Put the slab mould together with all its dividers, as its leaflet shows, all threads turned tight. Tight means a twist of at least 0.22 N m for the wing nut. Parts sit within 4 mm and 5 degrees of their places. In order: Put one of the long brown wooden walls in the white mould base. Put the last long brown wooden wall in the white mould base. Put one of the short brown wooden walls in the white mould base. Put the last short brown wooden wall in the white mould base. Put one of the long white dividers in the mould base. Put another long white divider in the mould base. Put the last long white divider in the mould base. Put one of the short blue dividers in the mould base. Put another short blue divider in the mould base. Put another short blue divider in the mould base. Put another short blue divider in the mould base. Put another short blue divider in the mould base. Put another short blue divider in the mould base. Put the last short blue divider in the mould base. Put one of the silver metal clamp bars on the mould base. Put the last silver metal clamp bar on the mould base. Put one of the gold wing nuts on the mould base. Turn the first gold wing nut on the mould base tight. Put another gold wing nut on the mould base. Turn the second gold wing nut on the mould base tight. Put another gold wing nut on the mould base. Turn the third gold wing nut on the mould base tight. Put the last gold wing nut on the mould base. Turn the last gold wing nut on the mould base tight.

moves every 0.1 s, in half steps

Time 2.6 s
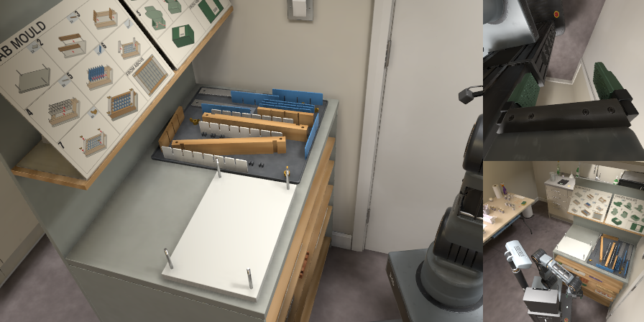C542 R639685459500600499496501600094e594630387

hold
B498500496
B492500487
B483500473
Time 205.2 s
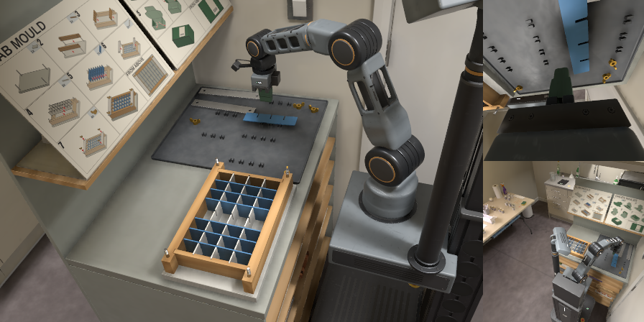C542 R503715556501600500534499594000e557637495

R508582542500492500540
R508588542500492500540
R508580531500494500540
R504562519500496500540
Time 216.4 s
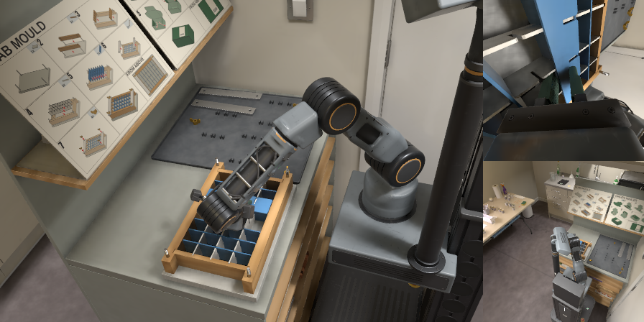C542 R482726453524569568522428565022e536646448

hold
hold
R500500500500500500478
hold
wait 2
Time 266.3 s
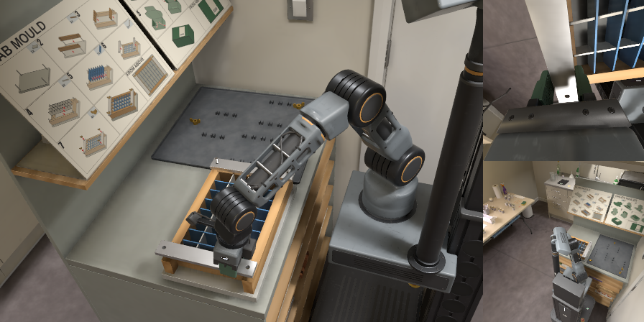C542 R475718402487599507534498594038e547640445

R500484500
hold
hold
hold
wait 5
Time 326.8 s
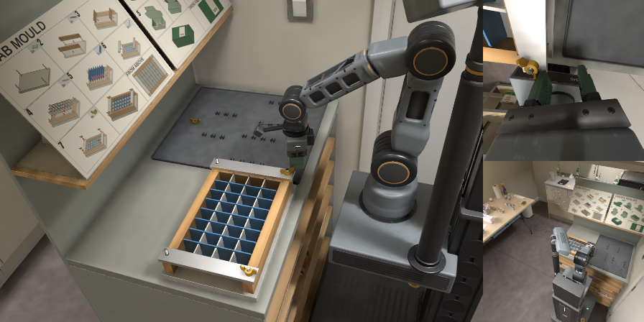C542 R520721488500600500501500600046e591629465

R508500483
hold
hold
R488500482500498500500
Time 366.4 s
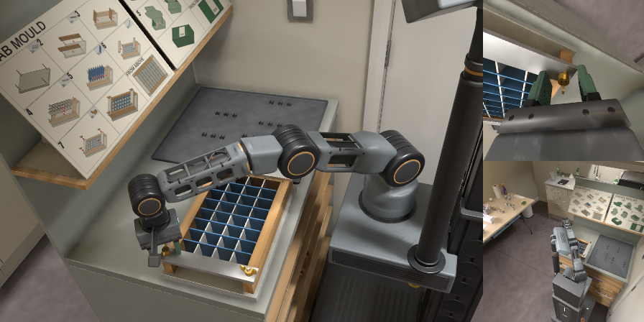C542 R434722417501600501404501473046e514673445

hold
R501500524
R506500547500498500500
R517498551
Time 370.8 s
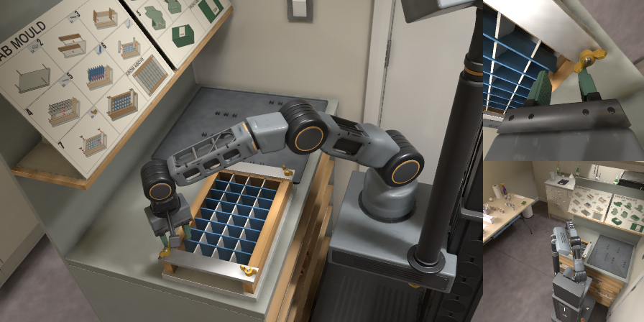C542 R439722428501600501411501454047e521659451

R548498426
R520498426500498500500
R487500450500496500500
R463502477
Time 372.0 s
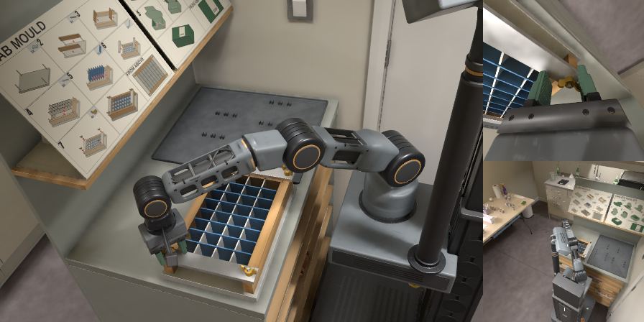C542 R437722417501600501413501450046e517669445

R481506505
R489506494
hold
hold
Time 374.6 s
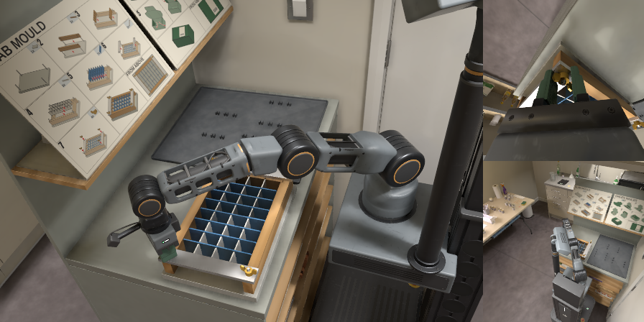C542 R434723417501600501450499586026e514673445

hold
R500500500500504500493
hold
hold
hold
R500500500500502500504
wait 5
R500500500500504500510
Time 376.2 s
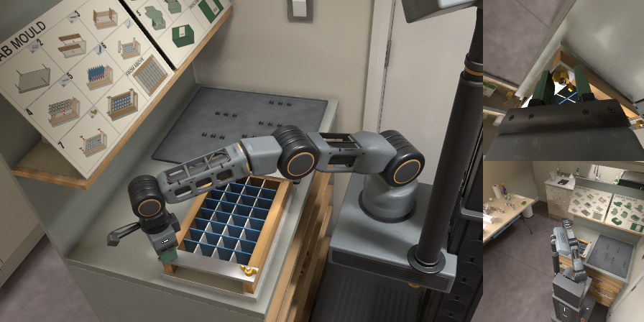C542 R434723417501600501451499587036e514673445

hold
hold
hold
R502474500
R506452501
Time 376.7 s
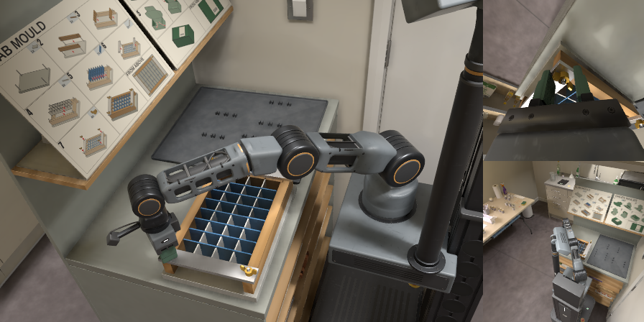C542 R434722417501600501451499587034e514673445

R527446508
R552452515500500500526
R572456522
R578464523
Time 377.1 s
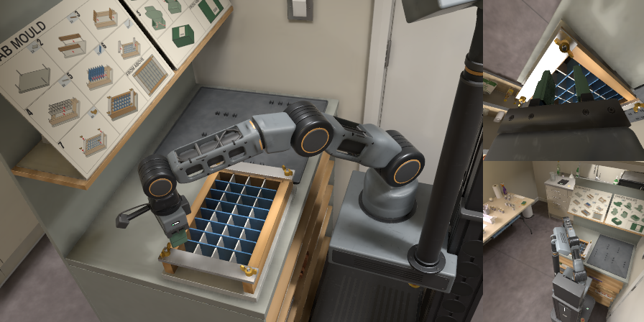C542 R444710420500600501451499587034e524656448

R568472519
R552478515
R529488508
hold
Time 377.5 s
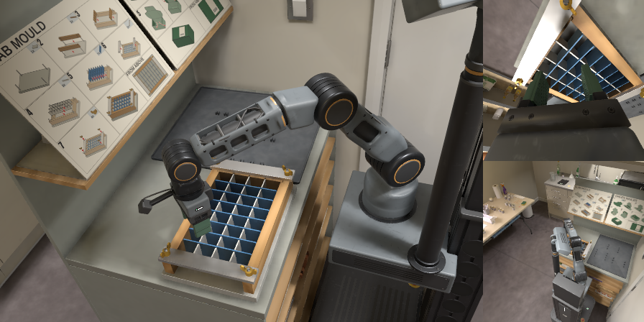C542 R456705423500600501451499587060e535645452

R500502500
hold
hold
hold
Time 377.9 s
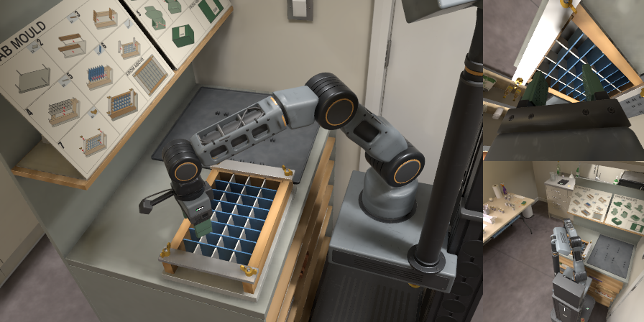C542 R456705423500600501451499587060e535645452

hold
hold
hold
hold
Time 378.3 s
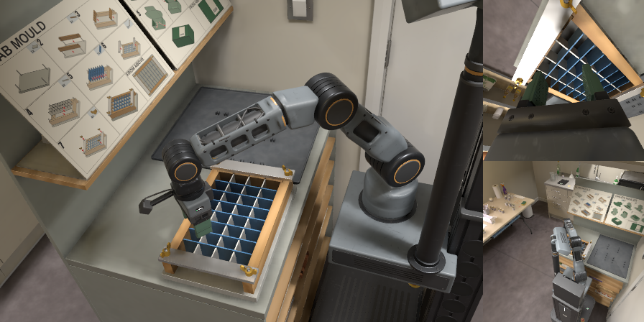C542 R456705423500600501451499587060e535645452

hold
hold
hold
hold
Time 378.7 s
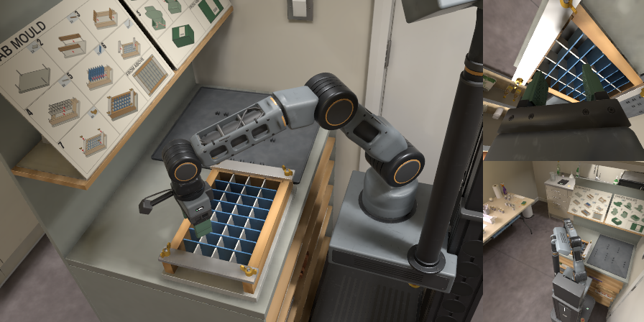C542 R456705423500600501451499587060e535645452

done
